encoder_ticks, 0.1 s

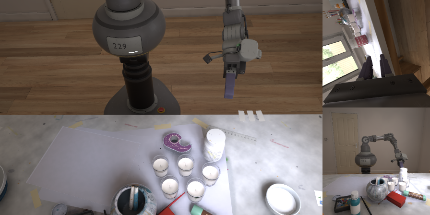R joints -96 77 -43 99 -66 26 71, 438 394 47, 89 -14 -43, -41 15 -90, 24. Torso joints 98. Camera 993 216 637, -64 -6 -77, -4 100 -5
953,2925,1563,3179,1302,2342,2854,24,98

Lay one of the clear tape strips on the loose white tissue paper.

937,3002,1560,3099,1282,2381,2844,24,98
